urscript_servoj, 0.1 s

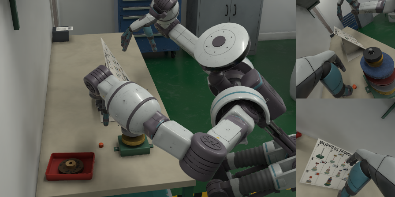R joints 156 43 -57 122 92 -115 75, 590 -119 287, 0 0 -100, 100 0 0, 119, tips 21 -14 152, 30 130 154, 6 130 154. L joints -9 111 76 105 130 -74 -34, 686 294 152, 0 -3 -100, -32 95 -3, 36, tips 22 -19 153, 21 -97 155, 9 -54 93. Torso joints 128. Camera 388 1635 961, 8 -88 -47, -100 -9 0
servoj([2.7154, 0.7557, -0.9871, 2.1212, 1.6003, -2.0065, 1.3138]) # right
rq_move(0) # right
set_thumb([0.021, -0.014, 0.152]) # right
set_index([0.030, 0.130, 0.154]) # right
set_middle([0.006, 0.130, 0.154]) # right
servoj([-0.1656, 1.9400, 1.3291, 1.8343, 2.2644, -1.2887, -0.5927]) # left
rq_move(178) # left
set_thumb([0.022, -0.019, 0.153]) # left
set_index([0.021, -0.097, 0.155]) # left
set_middle([0.009, -0.054, 0.093]) # left
set_torso([0.128])

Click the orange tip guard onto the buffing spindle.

set_thumb([0.021, -0.013, 0.152]) # right
servoj([-0.2232, 1.9201, 1.2833, 1.8573, 2.2295, -1.1919, -0.6435]) # left
rq_move(179) # left
set_thumb([0.022, -0.020, 0.153]) # left
